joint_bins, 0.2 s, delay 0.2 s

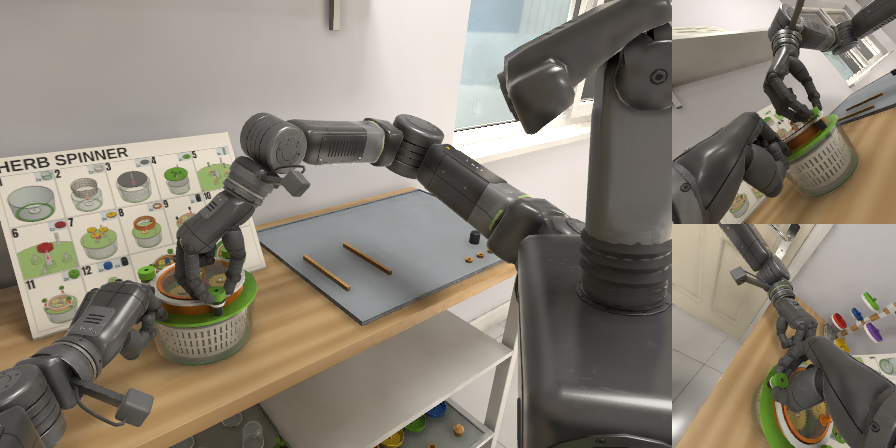R joints 120 38 -91 101 99 -62 14, 513 -54 131, 0 0 -100, 61 79 0, 16, tips 14 28 124, 24 59 125, 6 61 126, -10 40 64, -21 39 58. L joints 102 38 -102 85 13 33 75, 578 -9 96, 15 -76 -64, -12 63 -77, 0, tips 21 -44 80, 17 -51 125, 6 -44 74, -10 -40 66, -22 -39 60. Torso joints 176. Base. Camera 182 385 467, 30 -86 -40, -94 -34 2

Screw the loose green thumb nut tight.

140 112 117 132 108 101 208 2 129 129 128 128 128 128 127 126 127 128 128 127 128 129 127 127 128 128 127 128 128 127 0 128 128 128 128 128 128 128 128 128 128 128 128 128 128 128 129 128 128 128
